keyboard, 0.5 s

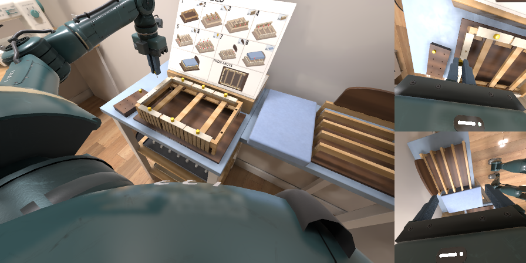R 490 111 233, 1 100 0, -52 0 -86, 110. L -159 321 555, 0 100 -1, 86 0 -51, 10. Base. Head 31 52. Camera 461, 0 78 62, 100 0 0

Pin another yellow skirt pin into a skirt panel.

L> d15 f17 w1 x10
